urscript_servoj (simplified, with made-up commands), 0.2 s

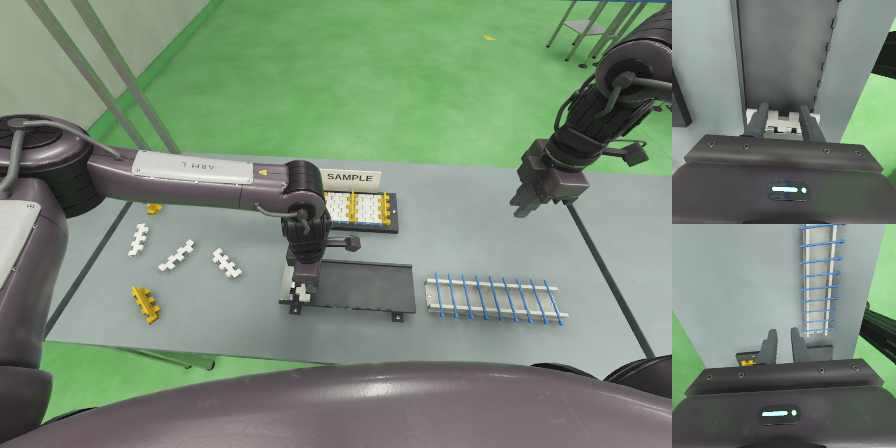R joints 147 68 -147 108 -83 17 41, 422 -400 247, 0 0 -100, -99 17 0, 19. L joints 90 17 -110 104 -71 -2 78, 378 25 79, -6 1 -100, -99 16 6, 44. Torso joints 805. Base. Camera 127 -9 664, 56 -5 -83, -8 -100 0
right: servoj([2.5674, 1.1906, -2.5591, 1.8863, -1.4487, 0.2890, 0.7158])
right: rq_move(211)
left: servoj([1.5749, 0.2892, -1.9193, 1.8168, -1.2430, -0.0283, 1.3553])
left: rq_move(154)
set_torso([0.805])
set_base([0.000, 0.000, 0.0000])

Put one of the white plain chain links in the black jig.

left: servoj([1.5676, 0.2855, -1.9265, 1.8075, -1.2350, -0.0419, 1.3498])
left: rq_move(175)
